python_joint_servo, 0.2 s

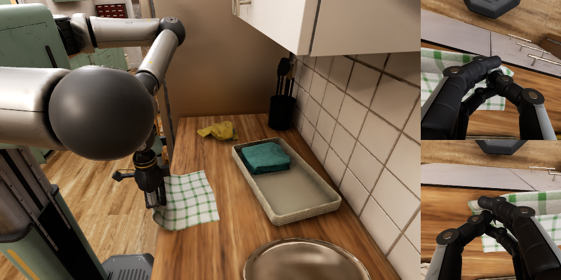R joints 91 17 -116 122 -68 -13 94, 351 -59 1001, 0 0 -100, -15 99 0, 0, tips 0 -7 144, 23 -7 143, 0 9 149, -23 -5 144. L joints 89 22 -115 128 -70 -16 116, 325 88 1004, -1 0 -100, -21 98 1, 0, tips 0 5 143, 23 4 143, 0 -12 148, -23 6 143. Torso joints 917. Base. Camera 524 -529 1524, 0 84 -55, 100 -3 -4
right.servo_j([1.581, 0.300, -2.018, 2.127, -1.179, -0.225, 1.635])
right.gripper.move(0.000)
right.move_thumb(0.000, -0.007, 0.144)
right.move_index(0.023, -0.007, 0.143)
right.move_middle(0.000, 0.009, 0.149)
right.move_ring(-0.023, -0.005, 0.144)
left.servo_j([1.554, 0.382, -2.004, 2.239, -1.230, -0.274, 2.023])
left.gripper.move(0.000)
left.move_thumb(0.000, 0.005, 0.143)
left.move_index(0.023, 0.004, 0.143)
left.move_middle(0.000, -0.012, 0.148)
left.move_ring(-0.023, 0.006, 0.143)
torso.move(0.917)
base.move(0.000, 0.000, 0.000)

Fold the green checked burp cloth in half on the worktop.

right.servo_j([1.577, 0.299, -2.021, 2.127, -1.179, -0.229, 1.636])
right.move_thumb(0.000, 0.003, 0.139)
right.move_index(0.023, -0.006, 0.144)
right.move_middle(0.000, -0.007, 0.143)
right.move_ring(-0.023, -0.006, 0.143)
left.servo_j([1.551, 0.380, -2.006, 2.239, -1.229, -0.278, 2.024])
left.move_thumb(0.000, -0.007, 0.137)
left.move_middle(0.000, 0.003, 0.142)
